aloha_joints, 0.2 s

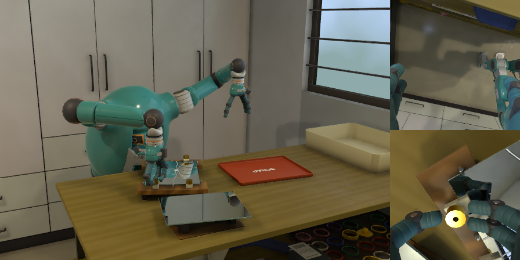R joints 128 69 -91 85 -74 86 103, 589 -241 63, 1 0 -100, -49 87 -1, 29, tips 0 -24 129, 12 23 131, -12 22 131. L joints 127 137 -70 127 -61 109 -66, 270 450 171, -1 0 -100, 0 -100 0, 126, tips 0 75 145, 12 -74 147, -12 -74 147. Torso joints 341. Base. Camera 1816 -1011 640, -76 59 -26, 61 79 0
[2.225, 2.385, -1.221, 2.211, -1.068, 1.908, -1.160, 1.00, 0.000, 0.075, 0.145, 0.012, -0.074, 0.147, -0.012, -0.074, 0.147, 2.234, 1.211, -1.592, 1.491, -1.298, 1.501, 1.791, 0.23, 0.000, -0.024, 0.129, 0.012, 0.023, 0.131, -0.012, 0.022, 0.131, 0.341, 0.000, 0.000, 0.000]

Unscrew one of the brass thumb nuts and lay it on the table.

[2.224, 2.385, -1.222, 2.211, -1.068, 1.907, -1.160, 1.00, 0.000, 0.075, 0.145, 0.012, -0.074, 0.147, -0.012, -0.074, 0.147, 2.248, 1.212, -1.613, 1.496, -1.293, 1.492, 2.279, 0.16, 0.000, -0.018, 0.129, 0.012, 0.018, 0.130, -0.012, 0.018, 0.131, 0.341, 0.000, 0.000, 0.000]
